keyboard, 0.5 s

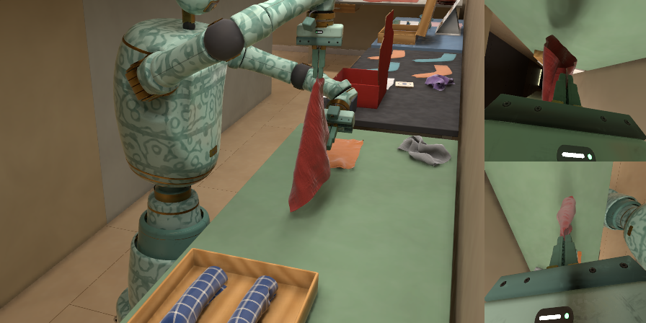R 192 317 1379, 0 100 -1, -97 0 22, 2. L 238 541 1455, -31 49 -82, 93 -1 -36, 2. Base. Camera 1512, 0 38 93, 100 0 0

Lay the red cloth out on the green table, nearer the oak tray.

R> d11 f10 s3 q17 L> d22 r13 w37 i9 l3 x1
